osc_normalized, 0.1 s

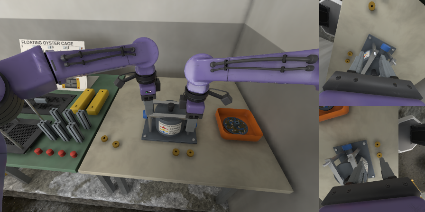R 473 -105 165, 1 -1 -100, -99 11 -1, 46. L 538 50 181, 1 0 -100, 98 21 1, 46. Base. Camera 133 1 556, 74 1 -68, 1 -100 0

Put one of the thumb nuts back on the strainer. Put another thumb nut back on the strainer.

[-0.034, 0.043, -0.127, 0.000, 0.000, 0.000, 0.03, -0.020, 0.126, -0.079, -0.001, -0.001, 0.187, 0.03, 0.000, 0.000, 0.000]
